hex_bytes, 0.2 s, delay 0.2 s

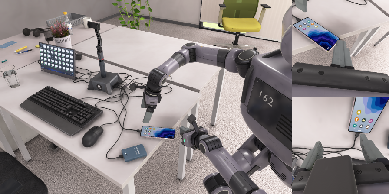R -26 677 832, -27 96 7, 10 10 -99, 88. L 135 685 717, -32 44 84, 93 -1 36, 0. Camera 752, -2 58 82, 100 3 0

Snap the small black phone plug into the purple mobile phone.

88F8EF8367DE7B490E105800800800800800800FFF
